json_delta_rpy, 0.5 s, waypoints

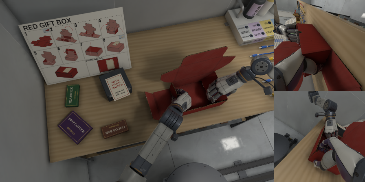R 470 -95 46, -15 12 -98, -5 99 13, 41, tips 15 20 124, 21 75 125, 4 77 125, -12 79 122, -27 74 109. L 525 84 17, 69 8 -72, -4 100 7, 0, tips 14 -38 124, 17 -50 124, 6 -50 125, -12 -48 121, -28 -48 109. Base. Camera 251 338 921, 36 -9 -93, -23 -97 0

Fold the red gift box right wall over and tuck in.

{"right": {"position": {"x": 0.7, "y": -5.1, "z": -8.8}, "rotation": {"roll": -4.9, "pitch": 3.7, "yaw": 0.3}, "grip": 0.16, "thumb": {"thumb_x": 0.6, "thumb_y": 10.7, "thumb_z": -1.1}, "index": {"index_x": -0.1, "index_y": -9.3, "index_z": -0.8}, "middle": {"middle_x": 0.0, "middle_y": -7.6, "middle_z": -0.8}, "ring": {"ring_x": 0.0, "ring_y": -2.5, "ring_z": 0.0}, "little": {"little_x": 0.0, "little_y": -4.5, "little_z": 0.0}}, "left": {"position": {"x": 0.4, "y": 4.5, "z": -17.3}, "rotation": {"roll": -0.1, "pitch": -2.3, "yaw": -0.8}, "thumb": {"thumb_x": 5.5, "thumb_y": -33.6, "thumb_z": -17.2}, "index": {"index_x": 2.6, "index_y": 15.4, "index_z": -7.3}, "middle": {"middle_x": -1.3, "middle_y": 10.3, "middle_z": -5.7}, "ring": {"ring_x": 0.8, "ring_y": 2.0, "ring_z": -1.2}, "little": {"little_x": 0.2, "little_y": 0.1, "little_z": -0.1}}, "base": {"forward": 0.0, "left": 0.1, "turn_left": 0.0}}
